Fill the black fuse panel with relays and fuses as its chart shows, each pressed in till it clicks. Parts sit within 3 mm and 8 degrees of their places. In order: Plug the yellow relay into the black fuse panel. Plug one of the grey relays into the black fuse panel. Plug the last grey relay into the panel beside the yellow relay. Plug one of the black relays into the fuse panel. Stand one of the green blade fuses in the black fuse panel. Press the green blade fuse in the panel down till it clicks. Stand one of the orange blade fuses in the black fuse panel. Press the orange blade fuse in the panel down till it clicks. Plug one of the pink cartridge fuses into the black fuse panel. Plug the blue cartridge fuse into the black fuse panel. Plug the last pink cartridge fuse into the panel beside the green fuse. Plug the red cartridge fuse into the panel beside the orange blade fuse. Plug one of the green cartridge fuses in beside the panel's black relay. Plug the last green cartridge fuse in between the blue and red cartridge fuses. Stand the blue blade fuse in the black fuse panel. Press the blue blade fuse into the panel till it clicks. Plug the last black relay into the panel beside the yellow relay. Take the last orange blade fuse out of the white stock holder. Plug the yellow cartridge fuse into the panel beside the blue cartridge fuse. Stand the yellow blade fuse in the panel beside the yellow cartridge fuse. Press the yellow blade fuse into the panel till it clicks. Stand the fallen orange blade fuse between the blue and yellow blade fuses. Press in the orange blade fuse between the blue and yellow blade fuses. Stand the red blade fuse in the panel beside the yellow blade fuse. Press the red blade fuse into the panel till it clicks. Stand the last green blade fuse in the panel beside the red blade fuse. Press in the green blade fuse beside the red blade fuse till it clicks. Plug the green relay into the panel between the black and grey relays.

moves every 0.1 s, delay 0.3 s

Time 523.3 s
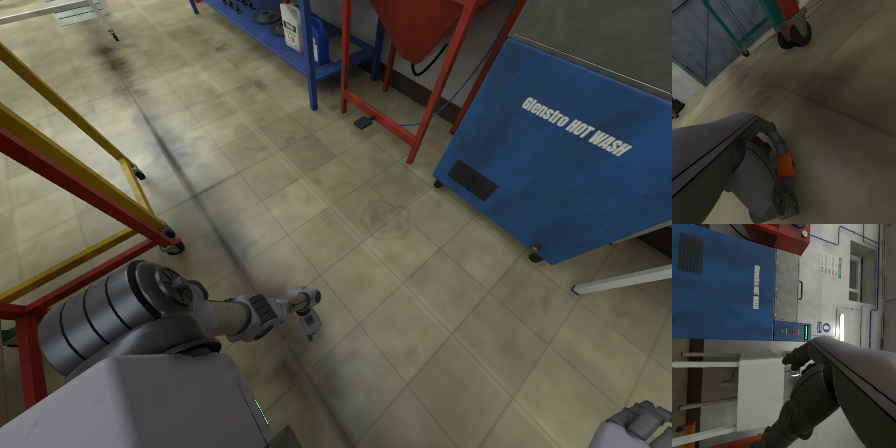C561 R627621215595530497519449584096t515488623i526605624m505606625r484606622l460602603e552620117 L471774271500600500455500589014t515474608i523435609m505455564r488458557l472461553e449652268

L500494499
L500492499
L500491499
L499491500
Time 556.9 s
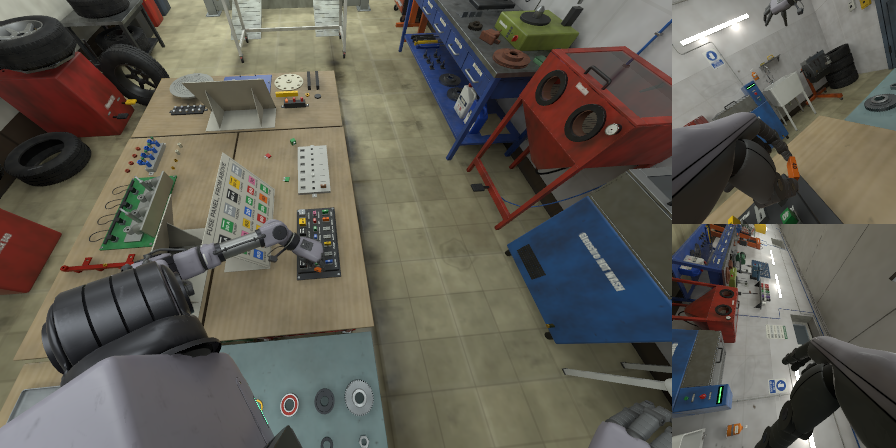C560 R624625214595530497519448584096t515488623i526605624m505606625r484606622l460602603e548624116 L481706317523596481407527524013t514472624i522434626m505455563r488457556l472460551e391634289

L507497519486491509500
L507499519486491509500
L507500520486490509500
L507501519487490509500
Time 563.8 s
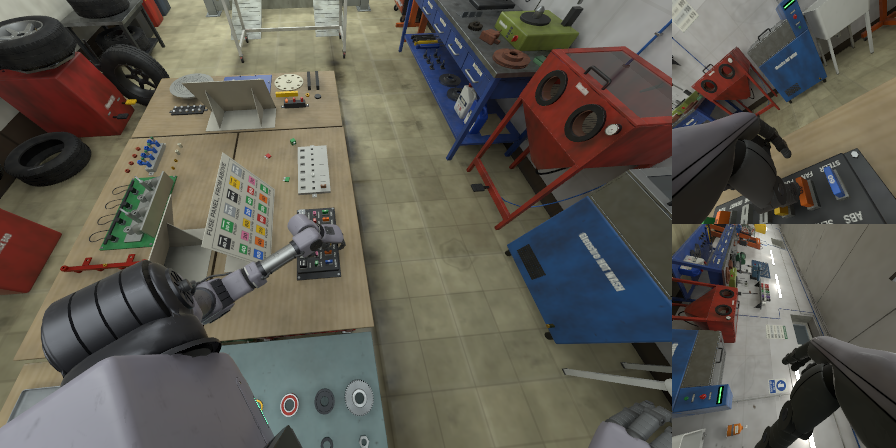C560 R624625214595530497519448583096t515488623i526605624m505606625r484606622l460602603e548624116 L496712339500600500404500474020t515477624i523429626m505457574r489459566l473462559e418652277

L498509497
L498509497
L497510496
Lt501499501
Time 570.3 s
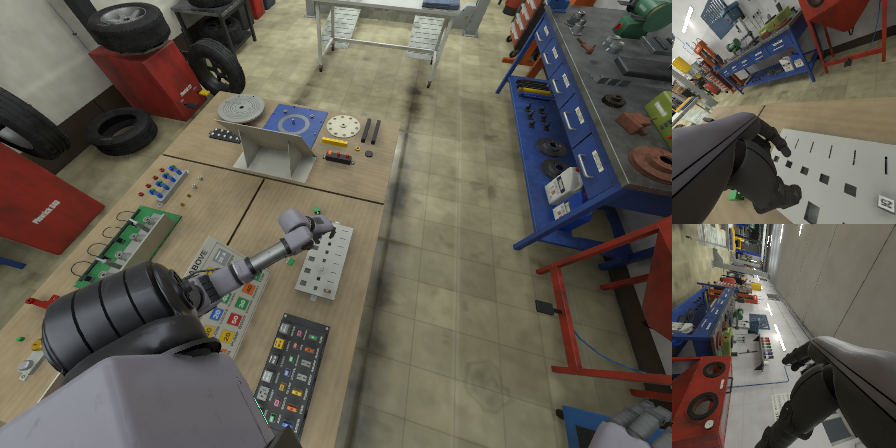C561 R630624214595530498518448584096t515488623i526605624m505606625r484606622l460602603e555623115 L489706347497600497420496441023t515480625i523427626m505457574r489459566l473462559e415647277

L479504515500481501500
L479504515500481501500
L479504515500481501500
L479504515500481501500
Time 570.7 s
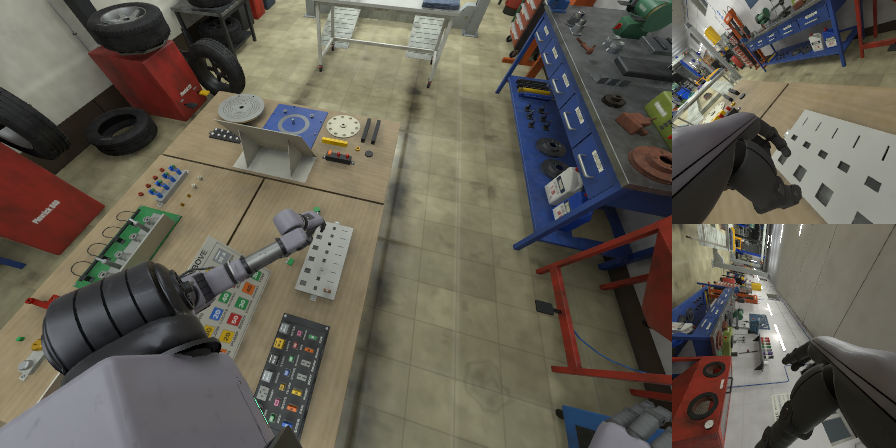C561 R630624214595530498518449584096t515488623i526605624m505606625r484606622l460602603e555623115 L481707353497600496438495421023t515480625i523427626m505457574r489459566l473462559e411646278

L479504515501481501500
L479504515501481501500
L479504514501481501500
L479504514501481501500
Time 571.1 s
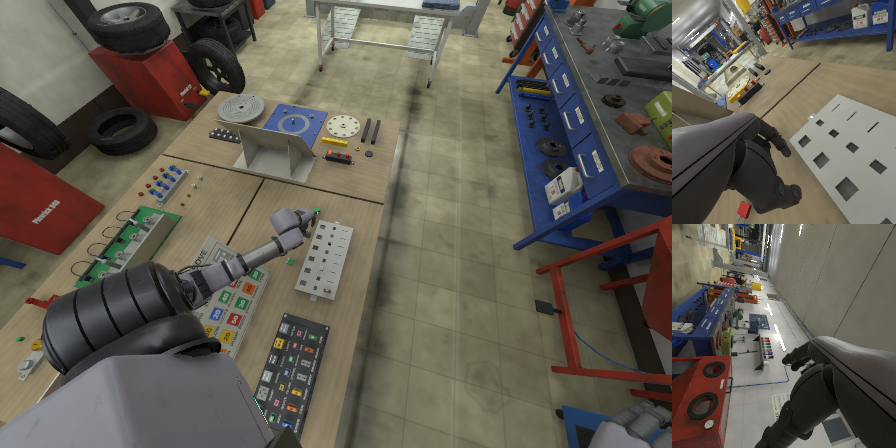C561 R630624214595530498518448584096t515488623i526605624m505606625r484606622l460602603e555623115 L472709359498600494462494408023t515480625i523427626m505457574r489459566l473462559e409645279

L479504514501481500500
L479504514502481500500
L479504514502481501500
L479504513501482501500
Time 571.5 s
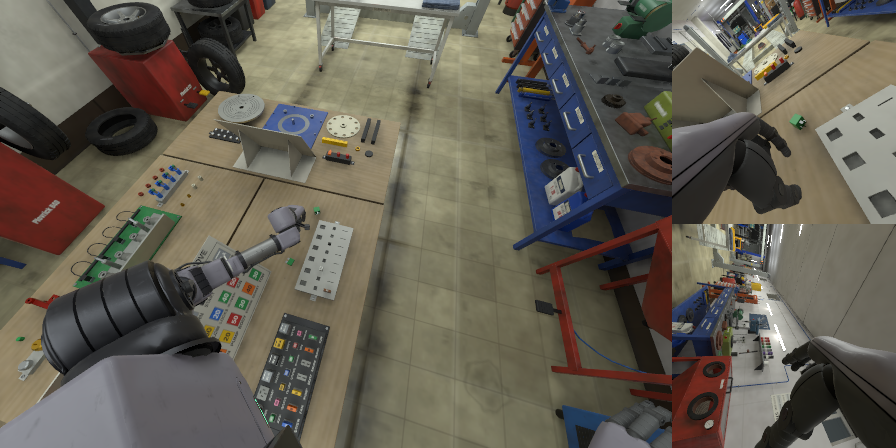C561 R630624214595530498518448584096t515488623i526605624m505606625r484606622l460602603e555623115 L463711365498600495489495401023t515480625i523427626m505457574r489459566l473462559e409644281

L479504513502481500500
L479504513502481500500
L479504512502481500500
L480503512502482501500
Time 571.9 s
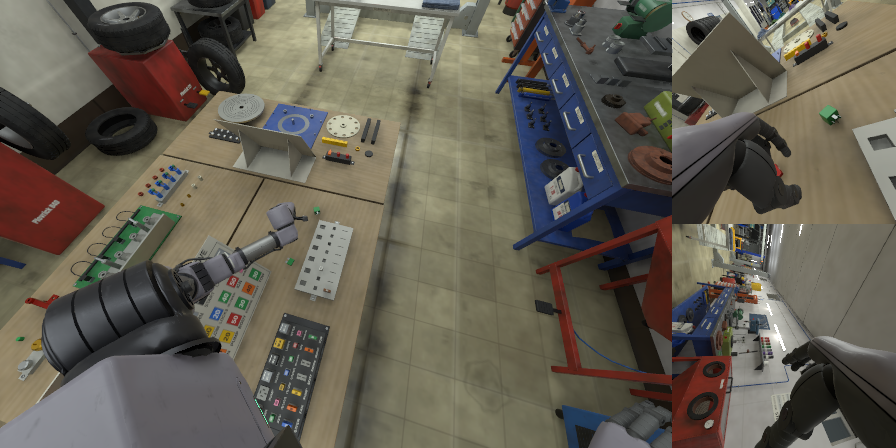C561 R630624214595530498518449584096t515488623i526605624m505606625r484606622l460602603e555623115 L455712370499600496513496401023t515480625i523427626m505457574r489459566l473462559e410643284

L480503512502482501500
L480504511502482501500
L484503509502486500500
L489502506502490500500
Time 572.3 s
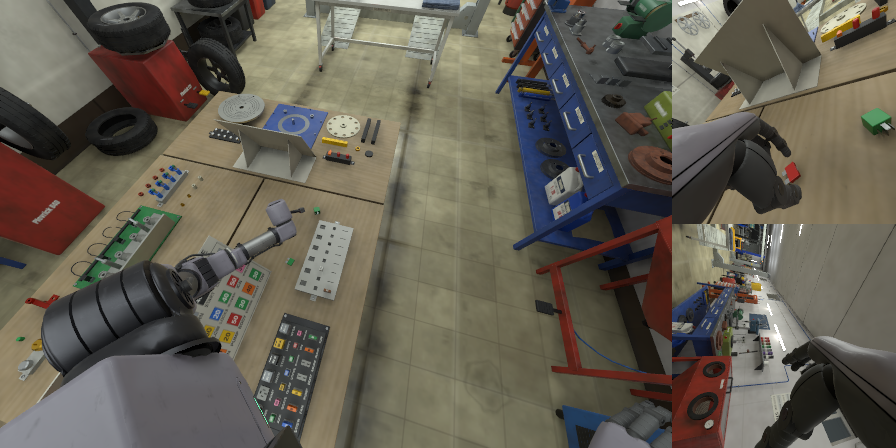C561 R630624214595530498518448584096t515488623i526605624m505606625r484606622l460602603e555623115 L445714376500600499543499410023t515480625i523427626m505457574r489459566l473462559e412643287

L495501503
L499500501
hold
hold
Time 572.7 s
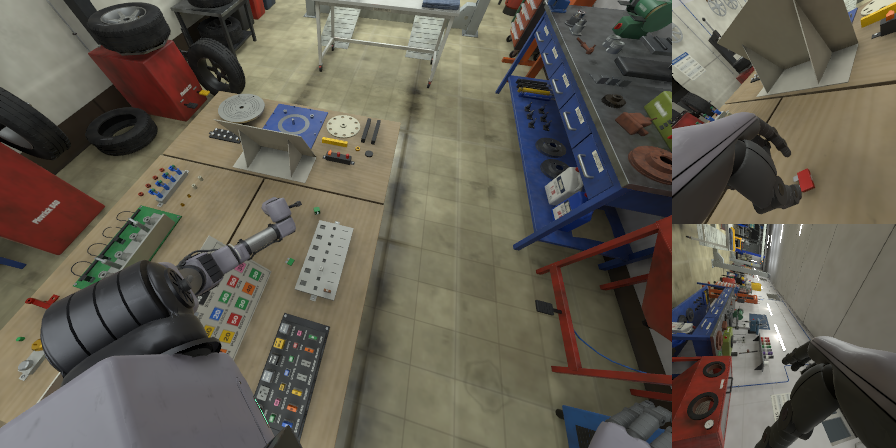C561 R630624214595530498518448584096t515488623i526605624m505606625r484606622l460602603e555623115 L439715380500600502559502419023t515480625i523427626m505457574r489459566l473462559e414643290

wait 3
L499509499500499501500
L498518499499498501500
L499523498
L500521500
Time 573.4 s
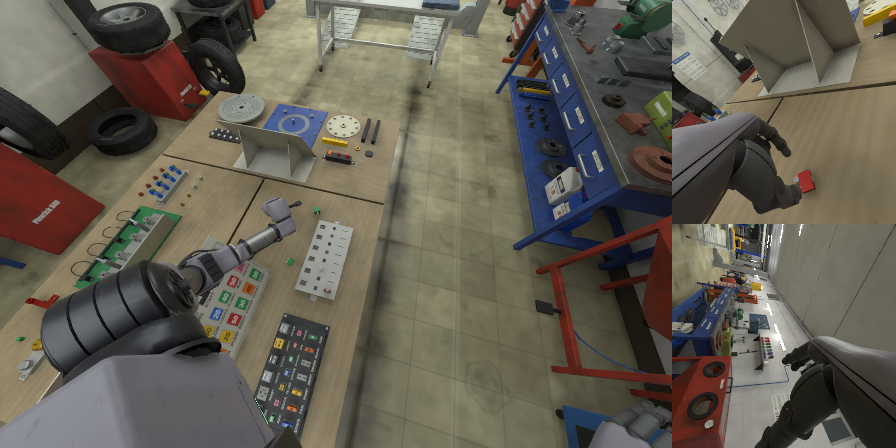C561 R630624214595530498518448584096t515488623i526605624m505606625r484606622l460602603e555623115 L439715380500600502559502419023t515480625i523427626m505457574r489459566l473462559e415643290

L500518500
L501514500
L500509500
L500506500
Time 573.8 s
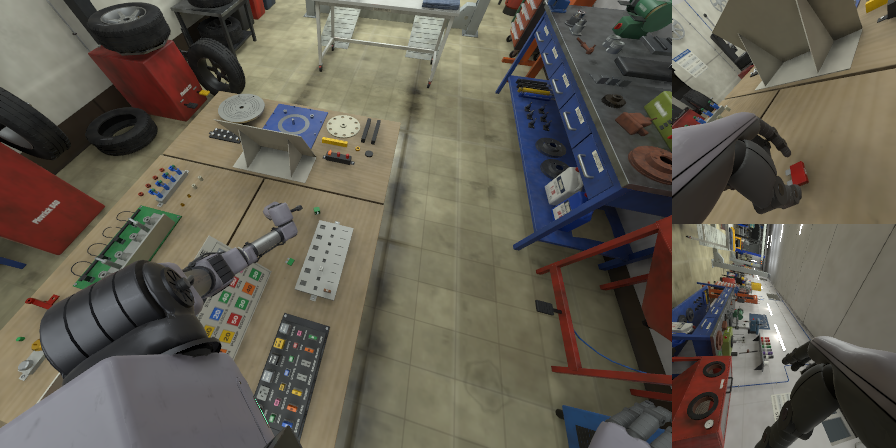C561 R630624214595530498518449584096t515488623i526605624m505606625r484606622l460602603e555623115 L439724379499600501560501420023t515480625i523427626m505457574r489459566l473462559e421645290

hold
hold
hold
hold
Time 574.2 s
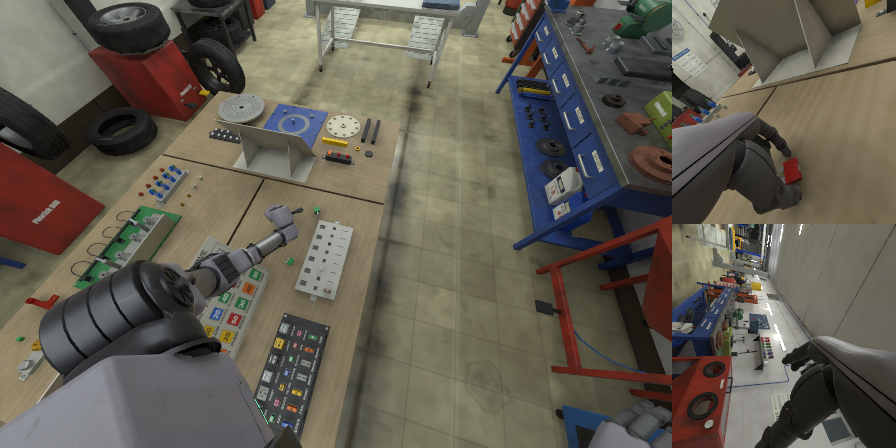C561 R630624214595530498518448584096t515488623i526605624m505606625r484606622l460602603e555623115 L439728380499600501560502420024t515481625i523427626m505457574r489459566l473462559e424646290

L499502499
hold
hold
Lt501499500
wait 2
Lt501495500i500505500
Lt500494500i499506500
Li499506500
L499503499t500494500i499506500
Lt501493500i500506500
Li499507500
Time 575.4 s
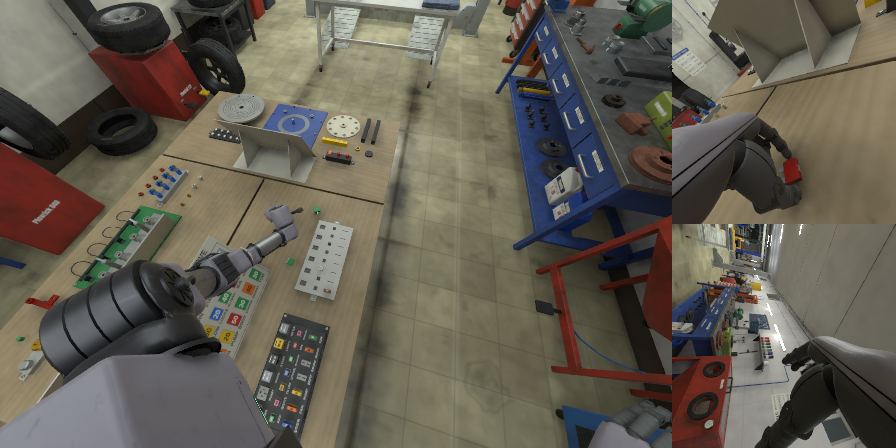C561 R630624214595530498518448584096t515488623i526605624m505606625r484606622l460602603e555623115 L439728380499600501560501420021t514480625i522431626m505457574r489459566l473462559e424646290

Lt501491499i499507499
Lt502494499i500504499
Lt502489498i500507498m500500499r500500499l500500499
Lt502485497i499510496m500500497r500500497l500500497
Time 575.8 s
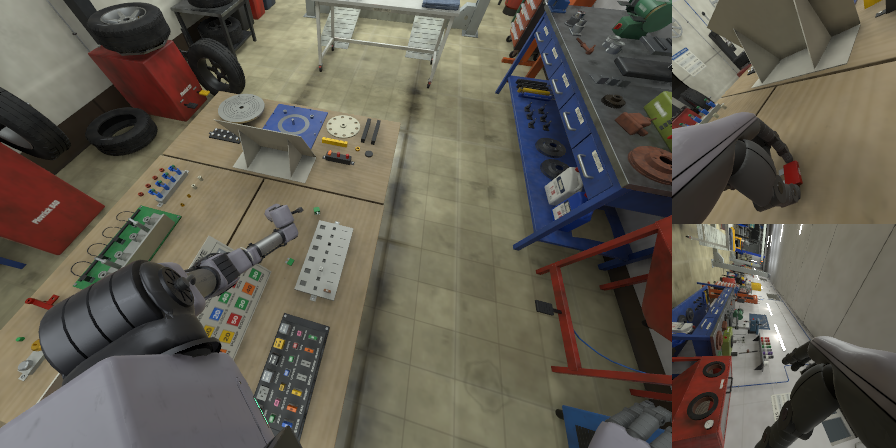C561 R630624214595530498518448584096t515488623i526605624m505606625r484606622l460602603e555623115 L439727380499600501560501420017t514479625i522438626m505457574r489459566l473462559e424646290

L499501499t502483497i499511496
L498499499t502483497i499511496m500500497r500500497l500500498
L498492499i499512496m500500497r500500497l500500498
L500483499m500500497l500500498
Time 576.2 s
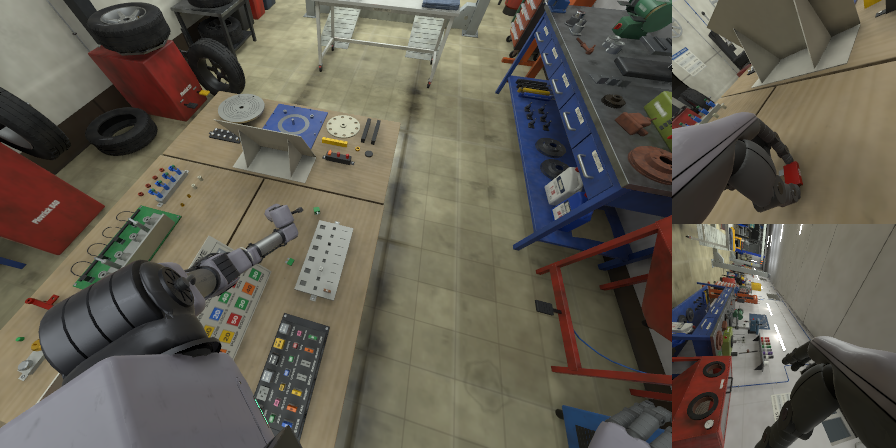C561 R630624214595530498518448584096t515488623i526605624m505606625r484606622l460602603e555623115 L439728380500600501560501420016t514479625i522440626m505457573r489459564l473462558e424646290

L501476500m500500497r500500497l500500498
L500473501
L500477500m500500497r500499497l500499498
L500488500
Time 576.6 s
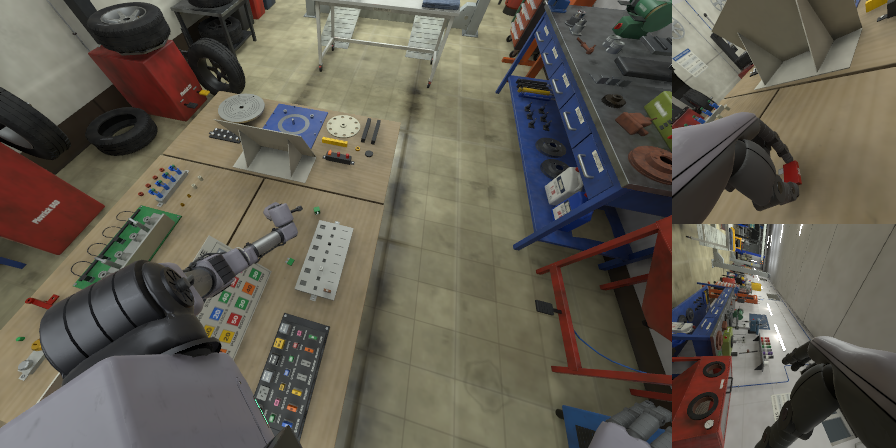C561 R630624214595530498518448584096t515488623i526605624m505606625r484606622l460602603e555623115 L439723379499600501560502420014t513477625i522439626m505457568r489459560l473462555e421645290

Lm500500497r500499498l500499498
hold
hold
L500491500t504483496i499516494m500498499r500499499l500499499
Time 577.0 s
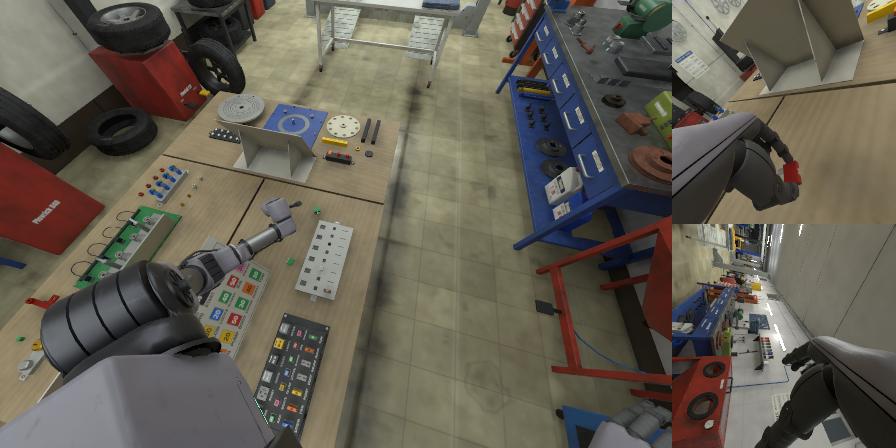C561 R630624214595530498518448584096t515488623i526605624m505606625r484606622l460602603e555623115 L439715379499600501560502420014t513476625i522439626m505456565r488459557l473461553e415643290

L500484500
L500495499501500500500t504482496
L501513498
L502525497
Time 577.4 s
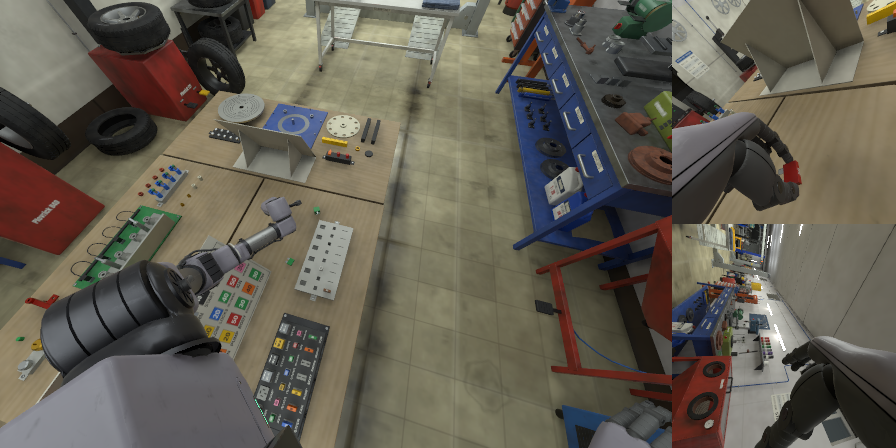C561 R630624214595530498518448584096t515488623i526605624m505606625r484606622l460602603e555623115 L439713379499600501560502420014t513476625i522439626m505455563r488458556l472460551e415643290

L501525499501501500500
L500521499
L500515499
L500511499
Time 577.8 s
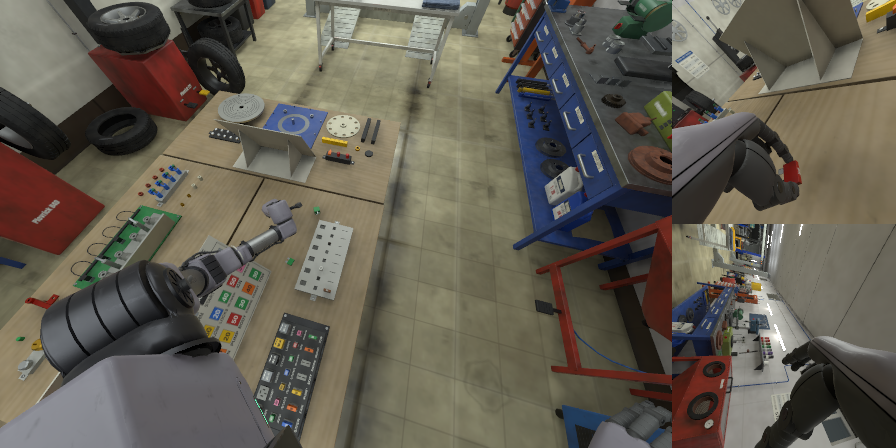C561 R630624214595530498518449584096t515488623i526605624m505606625r484606622l460602603e555623115 L439717379499600502560502420015t513476625i522439626m505455563r488457556l472460551e416644289

L500508500
L500505500
hold
hold
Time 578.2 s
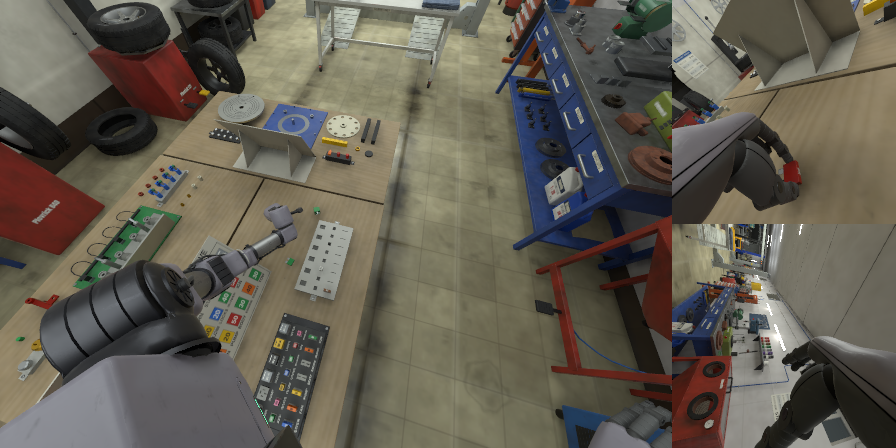C561 R630624214595530498518448584096t515488623i526605624m505606625r484606622l460602603e555623115 L439725378499600503559503420015t513476625i522439626m505455563r488457556l472460551e421646288

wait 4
L500501500
L500503500499499500500
L500504500
L500504500
L500505500
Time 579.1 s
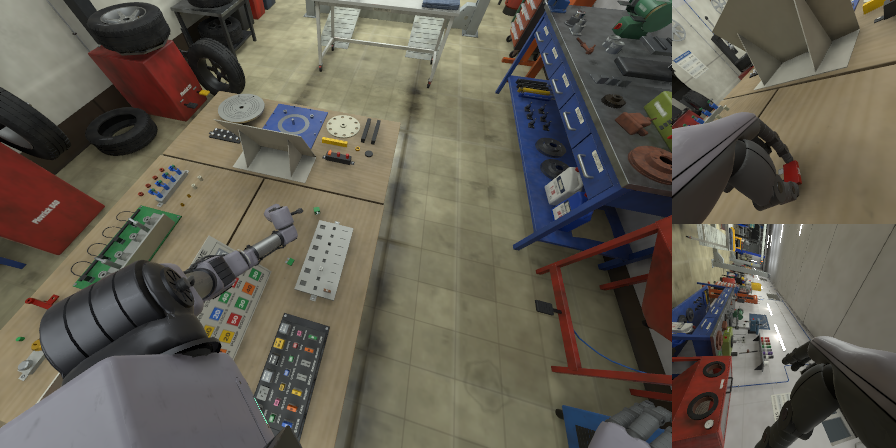C561 R630624214595530498518448584096t515488623i526605624m505606625r484606622l460602603e555623115 L439726378499600503559503420015t513476625i522439626m505455563r488457556l472460551e422646288

L500505500
L500500500
hold
L500500499
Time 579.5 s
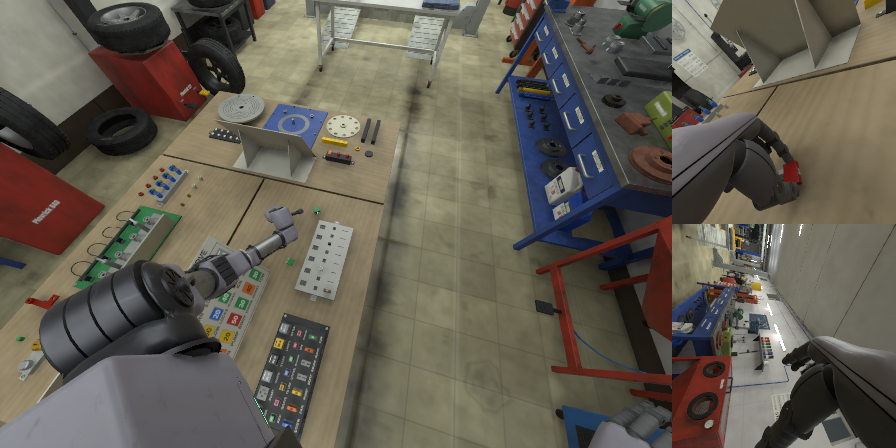C561 R630624214595530498518449584096t515488623i526605624m505606625r484606622l460602603e555623115 L439727378499600502560502420015t513476625i522439626m505455563r488457556l472460551e424646289

hold
hold
hold
Lt504486497i499513496
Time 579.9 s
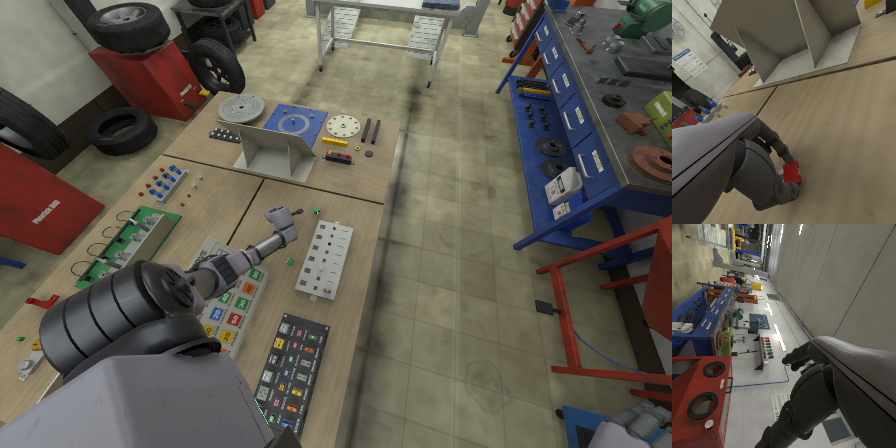C561 R630624214595530498518449584096t515488623i526605624m505606625r484606622l460602603e555623115 L439727378499600502560502420015t513476625i522439626m505455563r488457556l472460551e423646289

Lt501495499i499505498
Lt500501500i500499500
hold
Lt500501500
Lt500501500i500500499
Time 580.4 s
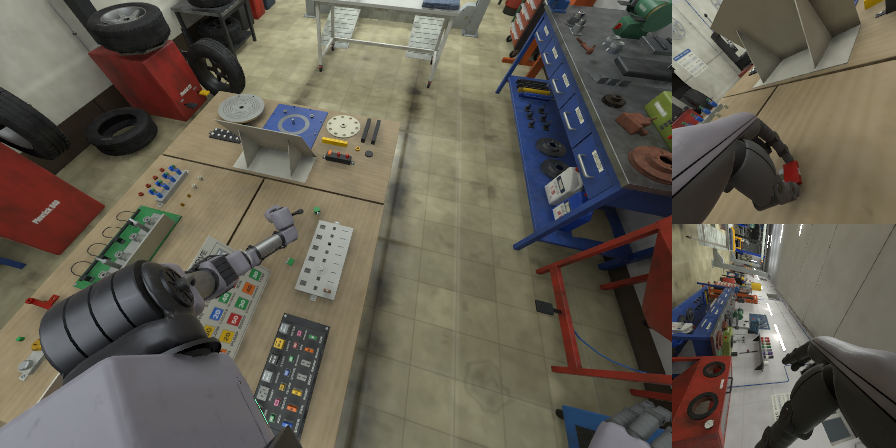C561 R630624214595530498518448584096t515488623i526605624m505606625r484606622l460602603e555623115 L439727378499600502560502420015t513477625i522438626m505455563r488457556l472460551e423646289

Lt500503500i500498500
Lt501505500i501492500m500501503r500501502l500501502
Lt502508499i501489500m500501506r500502506l500501504
Lt502508499r500502508l500501504
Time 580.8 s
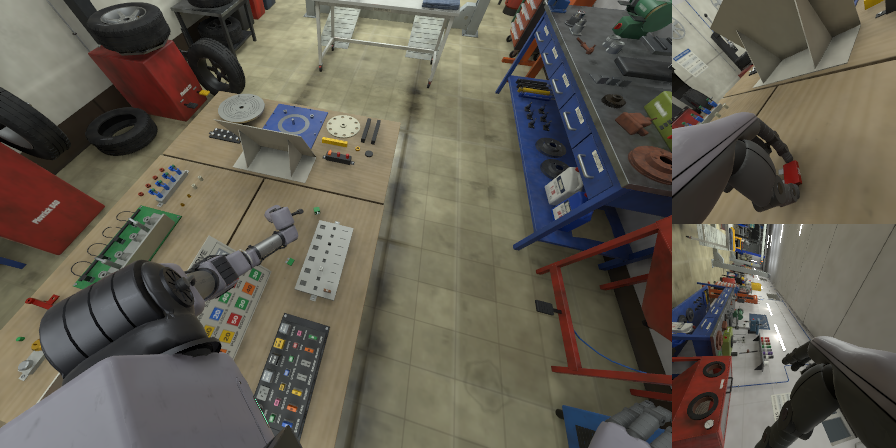C561 R630624214595530498518448584096t515488623i526605624m505606625r484606622l460602603e555623115 L439727378499600502560502420018t513478625i522437626m505455563r488457556l472460551e423646289

Lt501503500m500500506r500502506l500501505
Lt500498500m500500505r500501504l500501504
Lt500496500m500501505l500501504
Lt500496500r500500502
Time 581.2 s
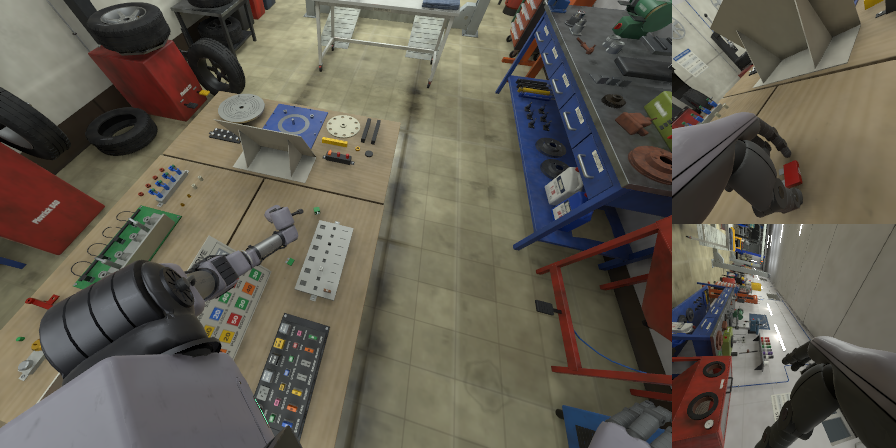C561 R630624214595530498518448584096t515488623i526605624m505606625r484606622l460602603e555623115 L439727378499600502560502420028t514484624i523428626m505456567r488459560l473461554e423646289

hold
hold
hold
L500492500t500498500i500502500
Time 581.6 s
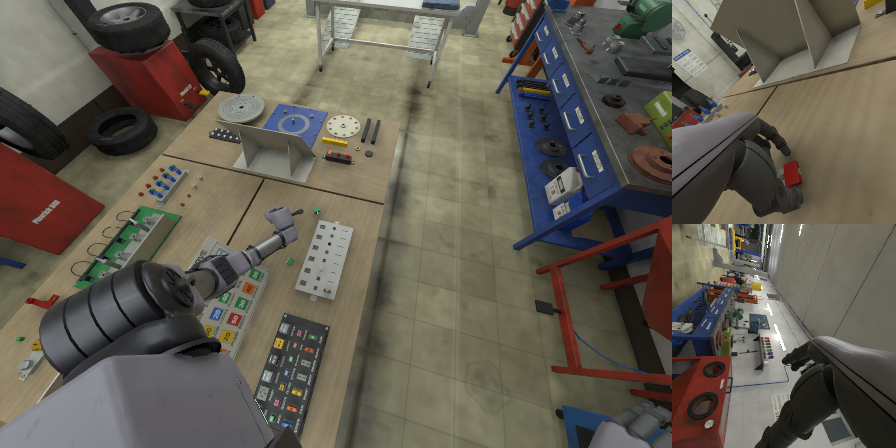C561 R630624214595530498518448584096t515488623i526605624m505606625r484606622l460602603e555623115 L439727378499600502560502420027t515483624i523425626m505457574r489460566l473462559e423646289

L500484500t500496499i499505499
L499479500500501500500t500499500i500502500
L500477499500502500500
L501480498500503500500
L501484497500503500500i500499500
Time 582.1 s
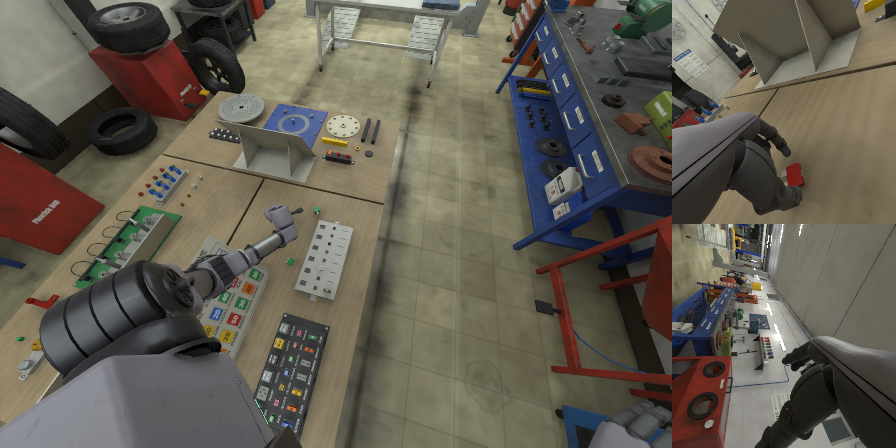C561 R630624214595530498518448584096t515488623i526605624m505606625r484606622l460602603e555623115 L439725378499600502560502420025t515481624i523426626m505457574r489460566l473462560e421645288

L500491498500502500500
L500497499t500499500
hold
hold
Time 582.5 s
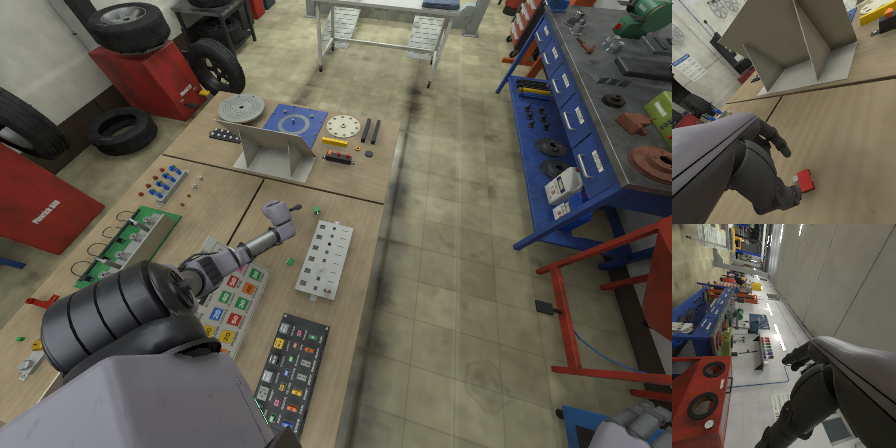C561 R630624214595530498518448584096t515488623i526605624m505606625r484606622l460602603e555623115 L439716377499600503557503418024t515481624i523427626m505457574r489460566l473462560e414643288

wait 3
L500509500
L500517500499500500500
L500522499
L500521500
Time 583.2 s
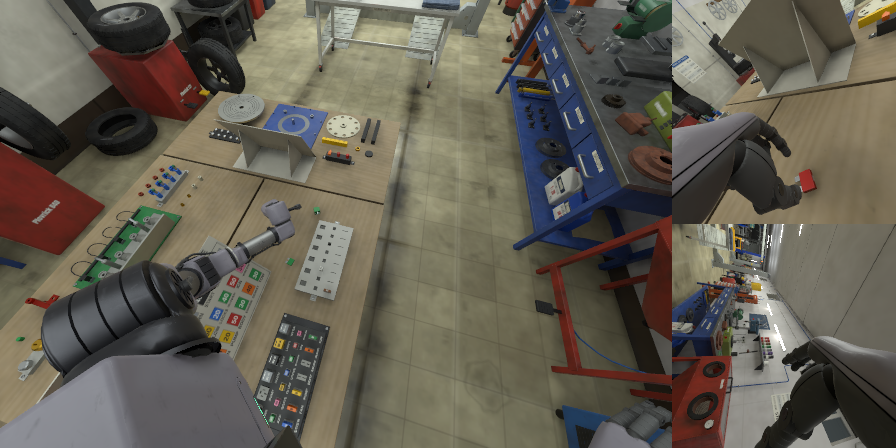C561 R630624214595530498518448584096t515488623i526605624m505606625r484606622l460602603e555623115 L439715377499600503557503418023t515480624i523427626m505457574r489460566l473462560e413643288

L500518500
L500515500
L500510500
L500506500
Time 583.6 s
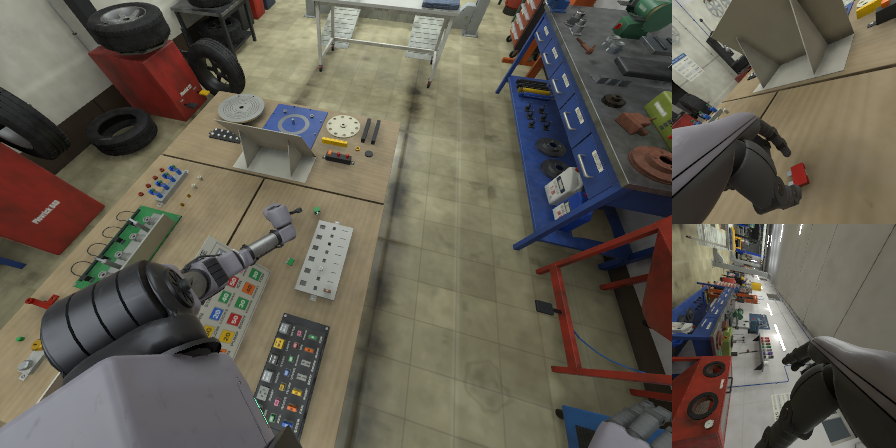C561 R630624214595530498518448584096t515488623i526605624m505606625r484606622l460602603e555623115 L439722377499600501557502418023t515480624i523427626m505457574r489460566l473462560e418645288

hold
hold
hold
hold
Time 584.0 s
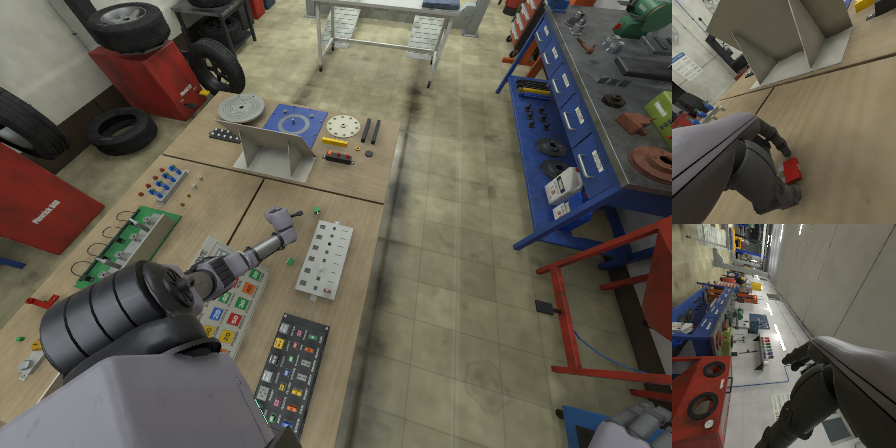C561 R630624214595530498518448584096t515488623i526605624m505606625r484606622l460602603e555623115 L439728377499600502556502417024t515480624i523427626m505457574r489460566l473462560e422646288

L500502499
Lt501499500
hold
Lt502499500
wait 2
Lt501497500i500504500
Lt501495500i500505500
Li499505500
Lt501495500i500505500
Lt501495500i500505500
Lt501494500i500505500
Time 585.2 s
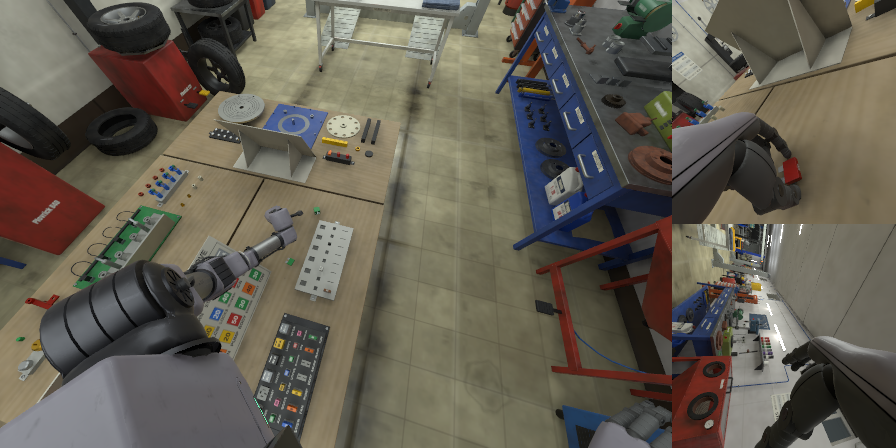C561 R630624214595530498518448584096t515488623i526605624m505606625r484606622l460602603e555623115 L439728377499600501556501417022t514480624i523430626m505457574r489460566l473462560e422646288

Li499505500
Lt501493500i499506500
Lt501496499i500502499
Lt502492498i500505498m500500499r500500499l500500499
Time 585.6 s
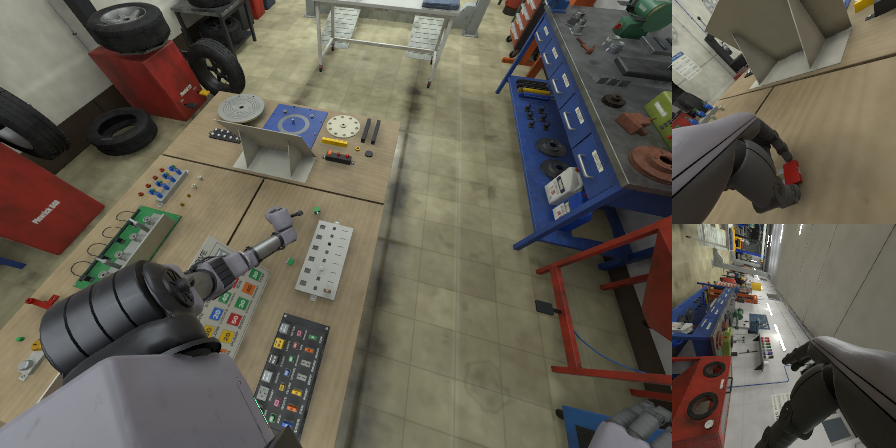C561 R630624214595530498518448584096t515488623i526605624m505606625r484606622l460602603e555623115 L440728377500600501556501417018t514479625i522436626m505457574r489460566l473462560e422646288

Lt502487498i499508497m500500497r500500497l500500497
Lt502484497i499510496
L499501500t502485497m500500497r500500497l500500497
L499498500i499510497m500500497r500500497l500500498
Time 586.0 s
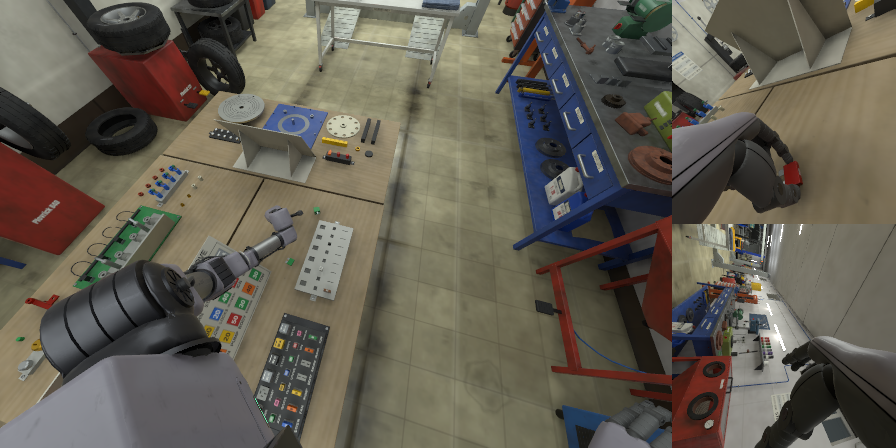C561 R630624214595530498518448584096t515488623i526605624m505606625r484606622l460602603e555623115 L440728377500600501556501417017t514479625i522439625m505457574r489460566l473462559e422646288

L499494500m500500497r500500497l500500498
L499490500m500500497r500500497l500500498
L500487500i499512496m500500497r500499497l500499498
L500483500
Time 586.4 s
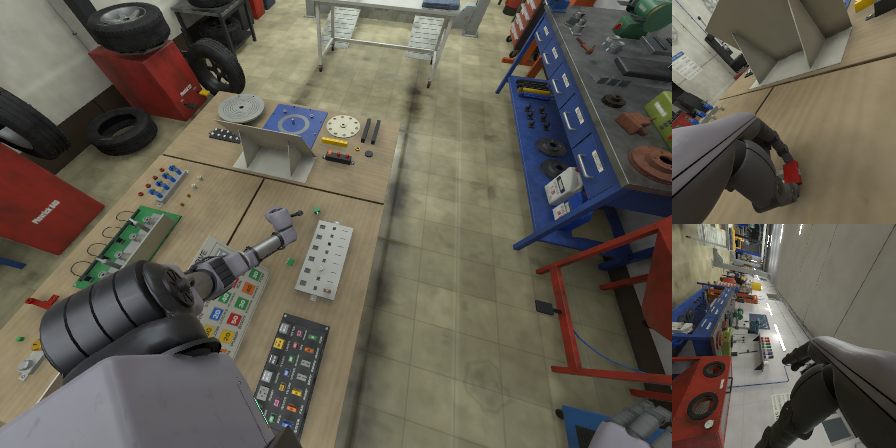C561 R630624214595530498518449584096t515488623i526605624m505606625r484606622l460602603e555623115 L439727377499600501557501418014t513477624i522439625m505457570r489460562l473462556e422646288

L500480500m500500497r500499498l500499498
L499481500
L500487500
L500494500m500499498r500499499l500499499
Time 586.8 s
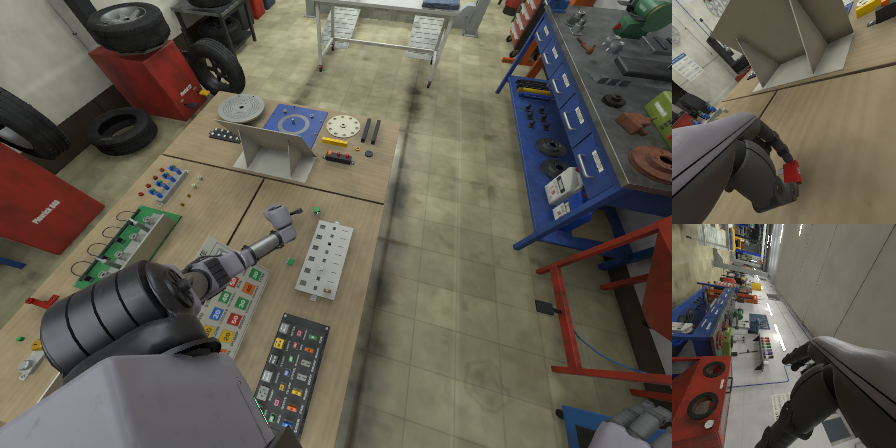C561 R630624214595530498518448584096t515488623i526605624m505606625r484606622l460602603e555623115 L439722377499600502557502418014t513476624i522438626m505457566r488459558l473462553e418645287

hold
hold
hold
L503500502499504499500t503485497i499515495m500499500r500499499l500499500
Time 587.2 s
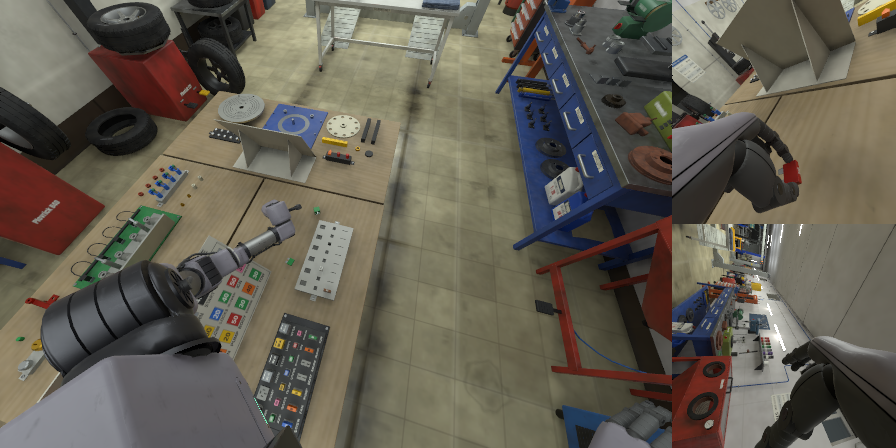C561 R630624214595530498518448584096t515488623i526605624m505606625r484606622l460602603e555623115 L439716377499600502557502418014t513476624i522438626m505457564r488459557l473461552e414643288

L505500503499509499500
L507500504498514499500
L509500505498516499500
L510500506498518499500
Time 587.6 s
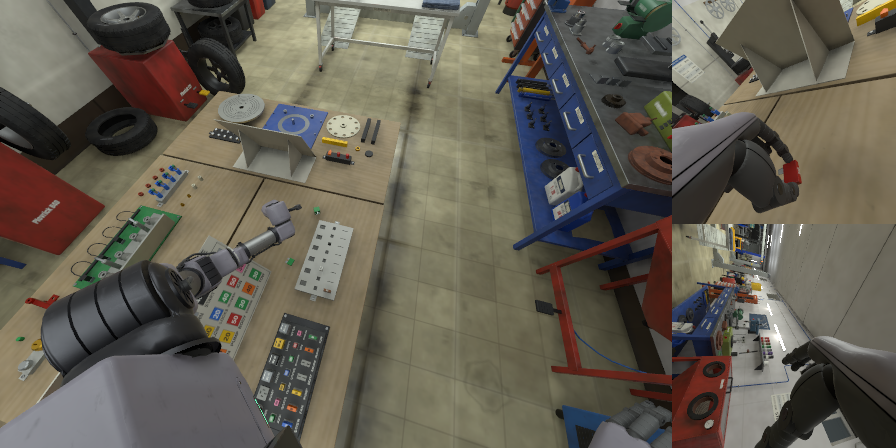C561 R630624214595530498518449584096t515488623i526605624m505606625r484606622l460602603e555623115 L440716377500600501555501416015t513476624i522438626m505455562r488458556l472460551e413643288

L510500505497518498500
L509500505497519498500
L510499505498519498500
L510500505499519498500
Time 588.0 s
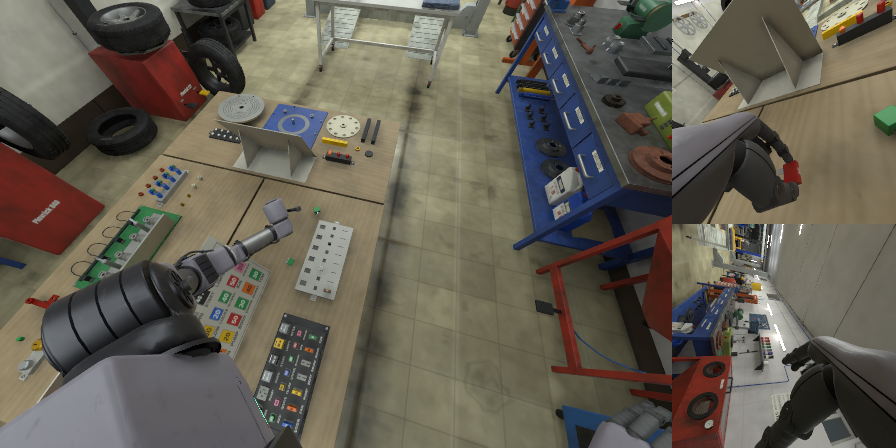C561 R630624214595530498518448584096t515488623i526605624m505606625r484606622l460602603e555623115 L443716379500600499538499408015t513476624i522438626m505455562r488457555l472459551e412642289

L511500504499519498500
L510500504499518499500
L510500504499518499500
L511500504500518498500
